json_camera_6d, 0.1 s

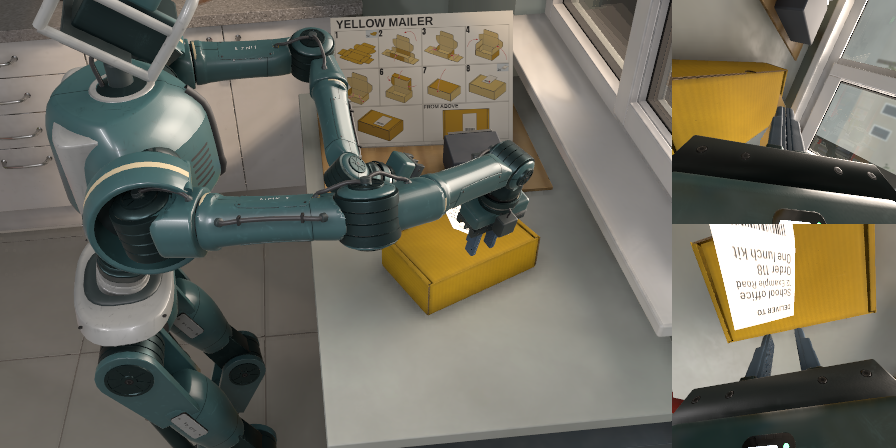R 259 36 1379, -7 62 78, 88 -33 35, 30. L 182 -60 1441, 79 11 61, 41 -82 -39, 0. Base. Camera 1056, -5 -76 -64
{"right": {"position": [0.259, 0.036, 1.379], "rotation": [-0.476, -0.709, 0.520, 0.876, -0.335, 0.347], "gripper": 0.030}, "left": {"position": [0.182, -0.060, 1.441], "rotation": [-0.456, -0.559, 0.692, 0.411, -0.822, -0.393], "gripper": 0.000}, "base": [0.000, 0.000, 0.000]}

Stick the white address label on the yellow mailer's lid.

{"right": {"position": [0.259, 0.035, 1.379], "rotation": [-0.477, -0.709, 0.520, 0.876, -0.336, 0.346], "gripper": 0.030}, "left": {"position": [0.180, -0.045, 1.446], "rotation": [-0.475, -0.551, 0.686, 0.404, -0.829, -0.386], "gripper": 0.000}, "base": [0.000, 0.000, 0.000]}
